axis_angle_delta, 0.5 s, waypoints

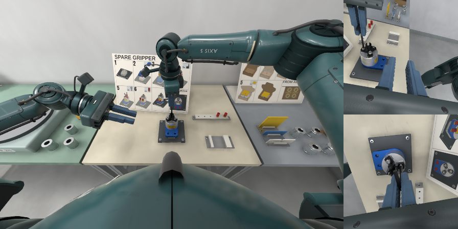R 465 5 1023, 1 -1 -100, 99 13 0, 4. L 350 131 1062, -2 -92 -39, -100 2 0, 20. Base. Head 0 48. Camera 108 0 1345, 67 0 -74, 0 -100 0

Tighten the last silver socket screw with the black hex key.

right position: 0.0 0.0 1.7; rotation: -0.03 0.32 -0.95 0.1; gripper: 0.0
left position: 0.0 0.0 0.0
head: 0.1 0.0
